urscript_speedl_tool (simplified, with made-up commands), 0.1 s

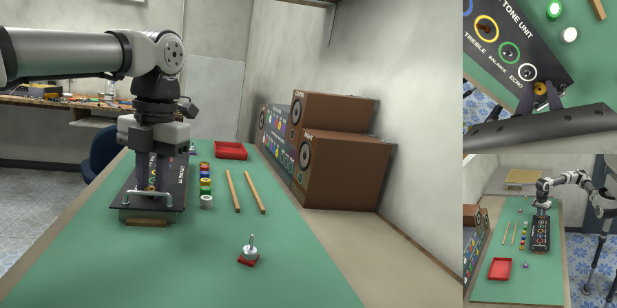R -115 207 453, 0 100 -1, 94 0 -35, 25. Base. Camera 272, 3 27 96, 99 -12 0

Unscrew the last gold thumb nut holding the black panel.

speedl(in_tool([-0.002, 0.003, -0.001, -0.01, 0.01, -2.08]), a=5)
rq_move(254)
set_base([0.000, 0.000, 0.00])
